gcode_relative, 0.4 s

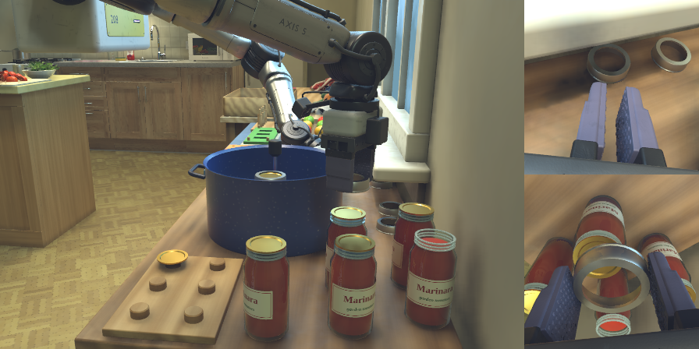R 577 -378 176, 0 0 -100, 48 88 0, 57. L 605 6 69, 81 -46 -37, -50 -87 0, 13. Base. Camera 535 -1065 378, -13 95 -28, 99 13 0

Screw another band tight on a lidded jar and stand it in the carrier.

T1 G91 G1 X-1.1 Y-14.5 Z-5.5 A0.1 B0.0 C1.2 S47.2
T2 G91 G1 X4.9 Y-3.1 Z-2.2
